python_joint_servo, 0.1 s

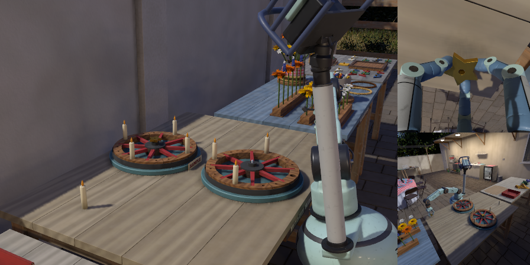R joints 77 58 43 12 77 25, 137 -667 44, 1 0 -100, -26 -97 0, 31, tips 0 -24 147, 18 14 145, -19 14 145. Torso joints 158. Base. Camera -270 1340 753, 45 -83 -34, -88 -48 1
arm.servo_j([1.350, 1.004, 0.750, 0.201, 1.348, 0.441])
arm.gripper.move(0.031)
arm.move_thumb(0.000, -0.024, 0.147)
arm.move_index(0.018, 0.014, 0.145)
arm.move_middle(-0.019, 0.014, 0.145)
torso.move(0.158)
base.move(0.000, 0.000, 0.000)

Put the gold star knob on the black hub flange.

arm.servo_j([1.280, 0.910, 0.865, 0.200, 1.313, 0.445])
arm.gripper.move(0.016)
arm.move_thumb(0.000, -0.010, 0.141)
arm.move_index(0.010, 0.001, 0.139)
arm.move_middle(-0.013, 0.006, 0.141)
